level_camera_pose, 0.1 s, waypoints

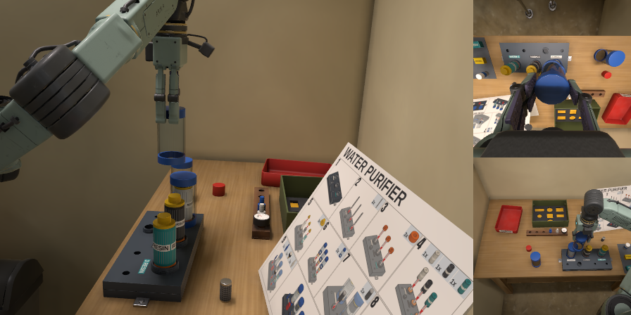R -127 173 878, 0 100 0, 6 0 100, 56. Base. Camera 459, 1 29 96, 100 -4 0
R468543469500600500506500600056 B500500500

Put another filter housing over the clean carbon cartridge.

R471544459500600500469500595046
